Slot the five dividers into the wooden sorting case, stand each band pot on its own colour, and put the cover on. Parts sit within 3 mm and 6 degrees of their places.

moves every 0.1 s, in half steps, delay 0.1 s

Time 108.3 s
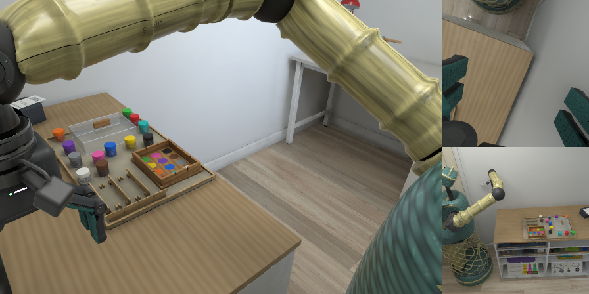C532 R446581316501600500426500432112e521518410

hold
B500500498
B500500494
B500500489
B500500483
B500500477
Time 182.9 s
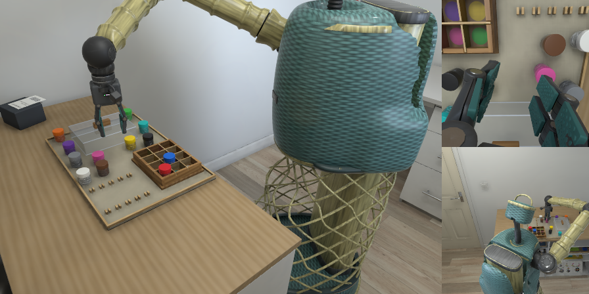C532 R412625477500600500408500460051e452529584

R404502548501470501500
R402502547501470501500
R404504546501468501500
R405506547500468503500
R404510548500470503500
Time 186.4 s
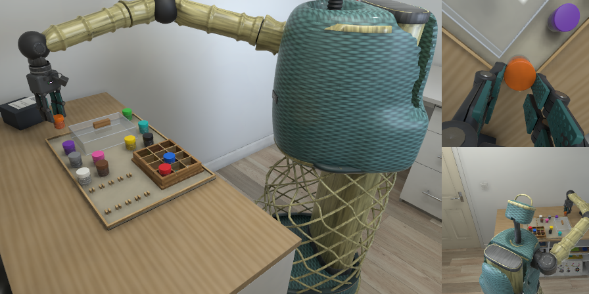C532 R357629505500600500456500410035e445554585

R598492450500490500500
R598496450499490499500
R596498449500490497500
R596498449500490497500
R596500449500490497500
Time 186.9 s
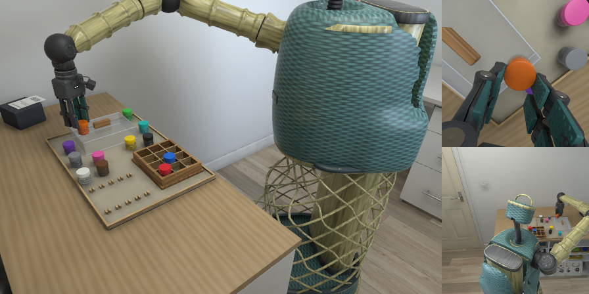C532 R383628491499600500466500406035e448545590

R596500449499490499500
R596500449499488499500
R598500450499488499500
R596500449500490497500
R596500449501490499500
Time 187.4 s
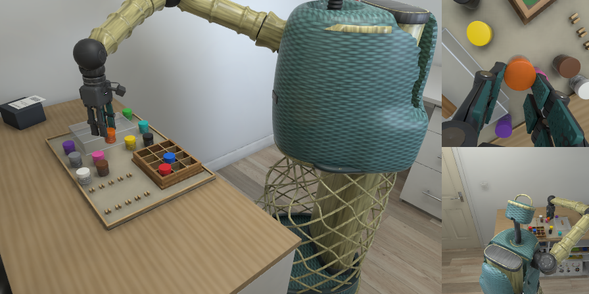C532 R409628478499600500475500403035e449540588

R596502449500490500500
R596502449499490499500
R595502450499488499500
R593504451499488499500
R586504455500490497500
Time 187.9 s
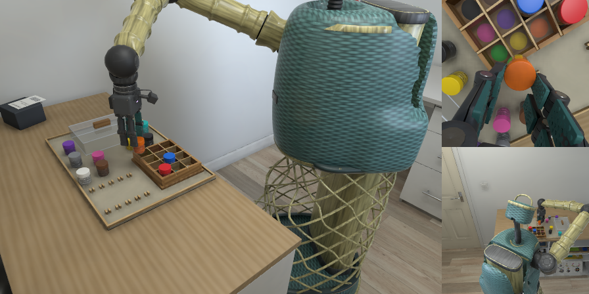C532 R434628465499600500485500401035e450535580

R564504467501494499500
R539502478500496500500
R518500490
R506500497
hold
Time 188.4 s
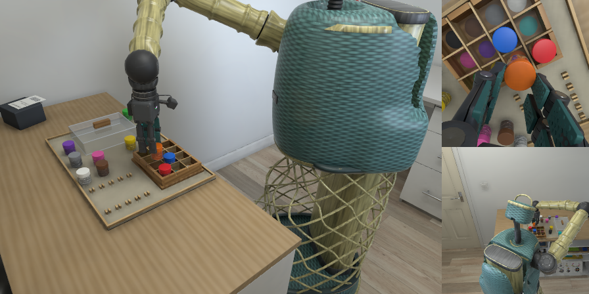C532 R447629458500600500489500401035e450533573

hold
R500514500
R499530501
R499540501
R500540500
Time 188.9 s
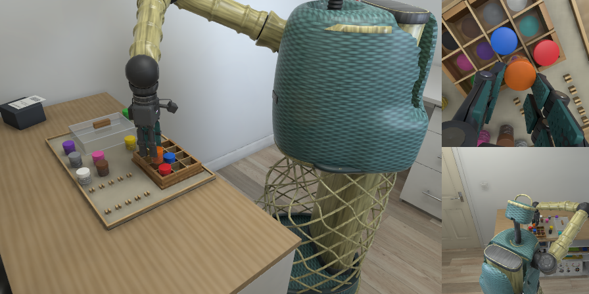C532 R447633458500600500489500401035e449535572

R501536499
R501532499
R500522500
R500512500
R500504500
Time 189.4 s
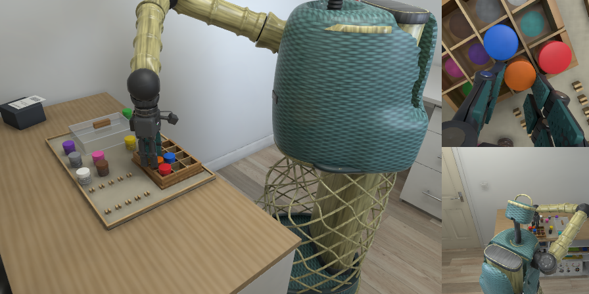C532 R447641458500600500489500401035e447539571

hold
hold
R500500500500500500510
R501500499500500500508
hold
hold
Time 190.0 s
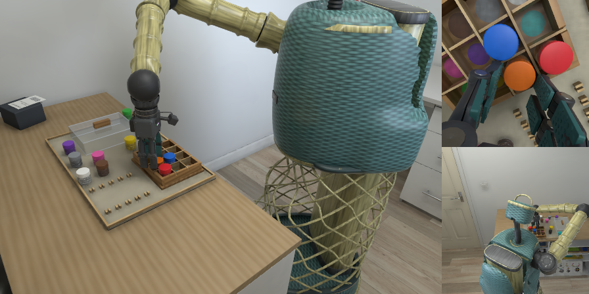C532 R447642458500600500489500401044e447540571

R500498500
R500484500
R494470503
R465464512500498500500
R432468523500496500508
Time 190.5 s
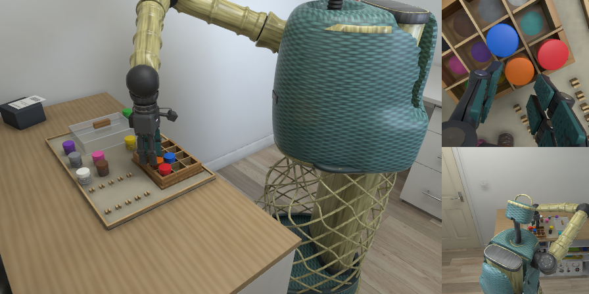C532 R446638459500600500490500401043e448538571

R408480532500494500500
R399490534500494500500
R398494532500494500500
R395496532500494500500
R393500534501494501500
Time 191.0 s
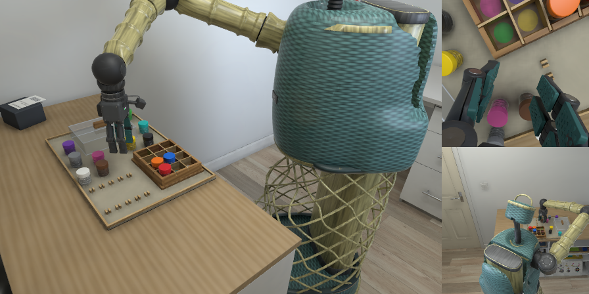C532 R420633467501600500495500400051e447541579

R395500535501494501500
R396500534
R396502534500496503500
R396504534500494503500
R396506534501494501500
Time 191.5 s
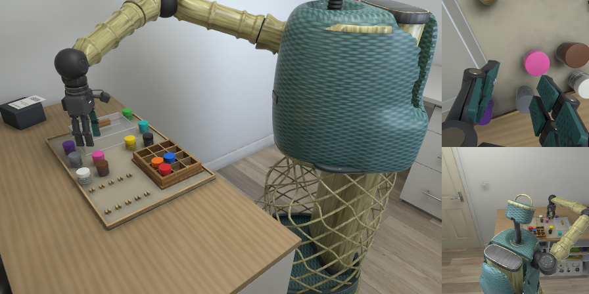C532 R392634477500600500500500400051e446548581

R399510531501494501500
R408512529500494503500
R435516520
R461516511500498503500
R484512503
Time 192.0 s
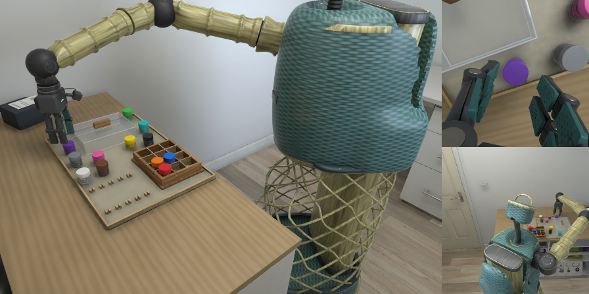C532 R369637484501600500505500400051e443556577

hold
hold
R501498499500500500500
R500502497500500500496
R501512499
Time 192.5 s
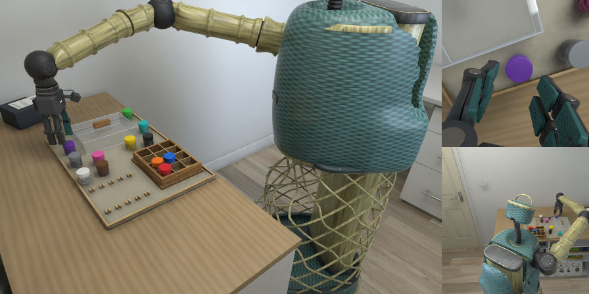C532 R368638484500600500505500400051e443557576

R501522501
R501524501
R500520500
R501514499
hold
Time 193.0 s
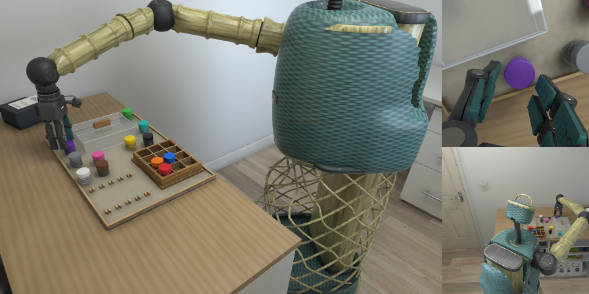C532 R368643484500600500505500400047e442560576

R500502500
R500500500500500500483
hold
hold
hold
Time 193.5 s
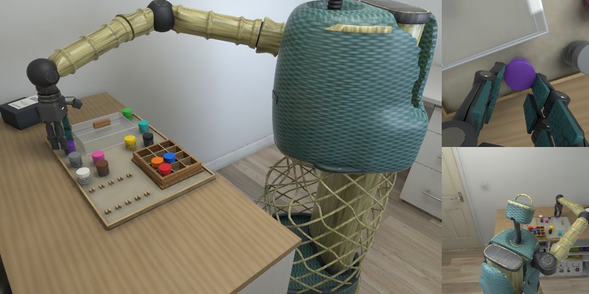C532 R368644484500600500505500400036e442560576

R500498500
R500486500
R500470500500500500490
R501440499
R509422498
R543434494500502500500
R580466490501504499500
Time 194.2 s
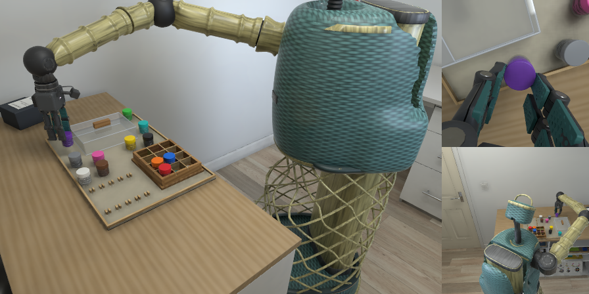C532 R368632484500600500505500400035e444554577

R598484487501506499500
R604490485500506497500
R606494486499506499500
R606496486499506499500
R606498486500506497500
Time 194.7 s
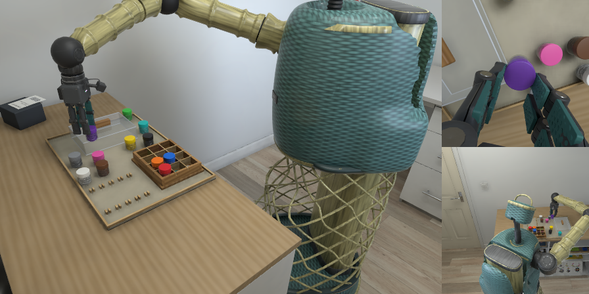C532 R393627481499600500500500400035e447545586

R606498483500506497500
R606500483500506497500e512470508
R607502485500506497500
R606504486499506499500
R604506485
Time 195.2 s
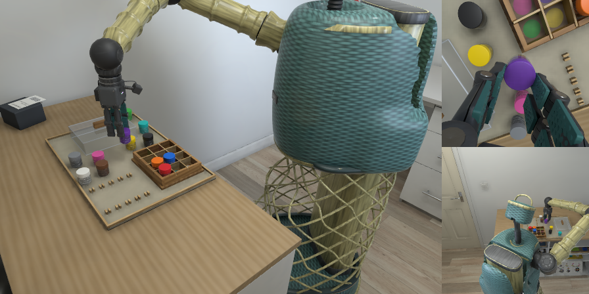C532 R421627477500600500495500400035e451537590

R600508486500504497500
R593508487501506499500
R569508490
R543506494
R520504495
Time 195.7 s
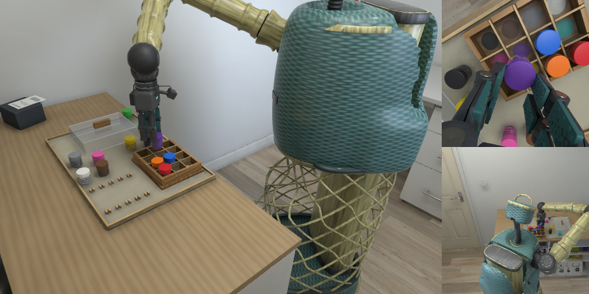C532 R446628474499600500490500400035e452532588

R506502497499502499500
hold
R500500500500500500500
R500502500
R500514500
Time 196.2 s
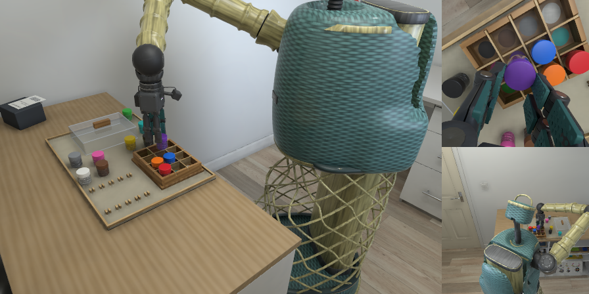C532 R448629474500600500490500401035e452532587

R501528499
R501538499
R500540500
R500536500
R500530500
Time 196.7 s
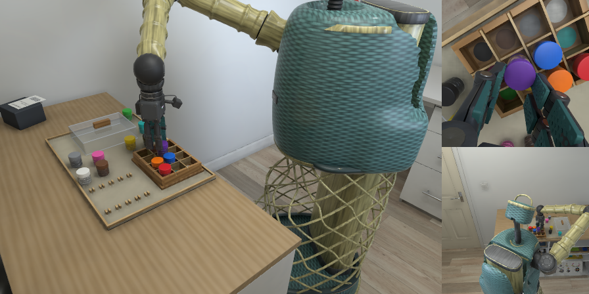C532 R448636473500600500490500401035e450535586

R500522500
R500514500
hold
hold
R501502499500500500510
